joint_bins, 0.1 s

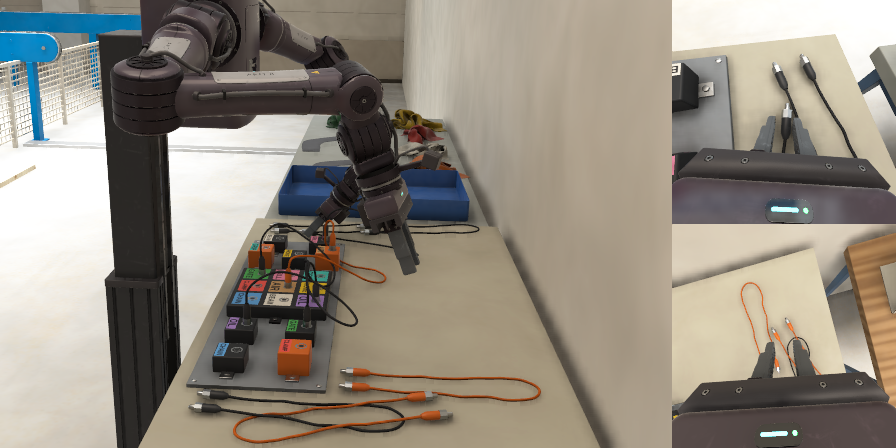R joints -16 79 13 116 -71 -22 -62, 442 -416 252, 37 -6 -93, -17 -99 0, 25. L joints 63 52 -125 73 -71 5 99, 215 454 9, -62 17 -77, 27 96 0, 24. Torso joints 927. Base. Camera 385 -1541 670, -5 95 -31, 100 6 2

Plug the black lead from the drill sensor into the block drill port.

128 128 128 128 128 128 128 59 128 128 128 128 128 128 128 1 128 128 128 128
